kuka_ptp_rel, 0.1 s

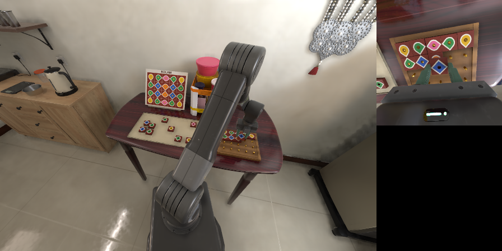R joints 42 50 82 3 45 -22, 426 -411 80, 7 -1 -100, -39 -92 -1, 43. Torso joints 470. Base. Camera -88 -11 733, 70 -8 -71, -11 -99 0

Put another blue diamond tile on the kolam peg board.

PTP_REL {A1 0.66, A2 1.35, A3 -1.89, A4 -0.66, A5 1.44, A6 -1.31}
GRIP(33.6)
